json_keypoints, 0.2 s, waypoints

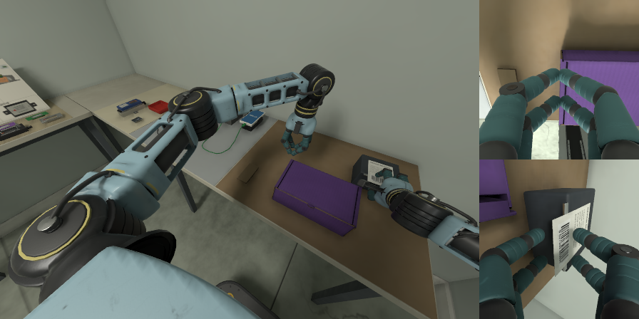R 637 -167 79, 85 5 -53, 53 3 85, 30, tips 19 -23 131, 19 23 131, -19 23 131, -19 -23 131. L 569 124 142, 0 0 -100, 3 -100 0, 0, tips 18 6 131, 19 -6 132, -19 -4 131, -19 8 131. Base. Camera 121 45 511, 58 39 -72, 56 -83 0
{"right": {"points": [535.6, -172.9, 142.6, 623.8, -167.9, 57.6, 650.4, -166.7, 100.1], "thumb": [18.6, -23.4, 131.0], "index": [18.6, 23.0, 130.8], "middle": [-18.6, 22.9, 130.7], "ring": [-18.6, -22.8, 131.4]}, "left": {"points": [569.1, 123.4, 261.9, 569.4, 113.8, 141.9, 568.8, 133.8, 142.0], "thumb": [18.5, 6.0, 131.1], "index": [18.6, -6.3, 132.0], "middle": [-18.6, -4.4, 131.0], "ring": [-18.6, 8.4, 131.4]}, "base": [0.0, 0.0, 0.000]}

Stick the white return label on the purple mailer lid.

{"right": {"points": [536.5, -172.1, 143.3, 627.1, -167.0, 62.2, 648.9, -165.9, 96.9], "thumb": [18.6, -18.4, 131.0], "index": [18.6, 19.0, 130.8], "middle": [-18.6, 18.9, 130.7], "ring": [-18.6, -16.8, 130.4]}, "left": {"thumb": [18.5, 2.4, 129.5], "index": [18.6, -0.5, 129.2], "middle": [-18.6, 0.0, 129.1], "ring": [-18.6, 4.3, 129.8]}, "base": [0.3, 0.1, 0.000]}
